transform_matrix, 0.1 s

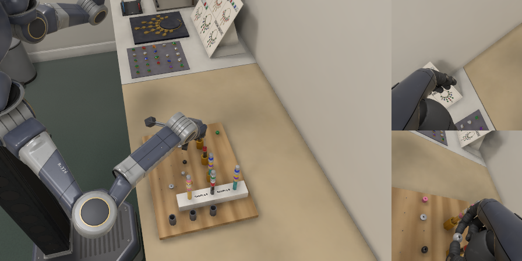R 517 -125 135, -2 4 -100, 50 86 3, 4, tips 18 33 106, 18 59 108, 7 44 68, -10 40 61, -21 40 55. L 505 338 417, 0 0 -100, -100 0 0, 96, tips 15 12 123, 21 -106 124, 4 -106 125, -13 -107 122, -28 -104 102. Base. Camera 390 -814 974, 15 65 -74, 97 -23 -1
right matrix: -0.865 0.502 -0.023 0.517 0.501 0.865 0.042 -0.125 0.041 0.025 -0.999 0.135; gripper: 0.004; thumb: 0.018 0.033 0.106; index: 0.018 0.059 0.108; middle: 0.007 0.044 0.068; ring: -0.010 0.040 0.061; little: -0.021 0.040 0.055
left matrix: 0.000 -1.000 -0.002 0.505 -1.000 0.000 0.000 0.338 0.000 0.002 -1.000 0.417; gripper: 0.096; thumb: 0.015 0.012 0.123; index: 0.021 -0.106 0.124; middle: 0.004 -0.106 0.125; ring: -0.013 -0.107 0.122; little: -0.028 -0.104 0.102
base: 0.000 0.000 0.000

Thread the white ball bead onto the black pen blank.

right matrix: -0.865 0.502 -0.022 0.557 0.501 0.865 0.043 -0.133 0.040 0.027 -0.999 0.163; gripper: 0.000; thumb: 0.018 0.035 0.105; index: 0.019 0.055 0.106; middle: 0.007 0.044 0.066; ring: -0.010 0.041 0.058; little: -0.021 0.041 0.053
left matrix: 0.000 -1.000 -0.003 0.505 -1.000 0.000 0.000 0.338 0.000 0.003 -1.000 0.417
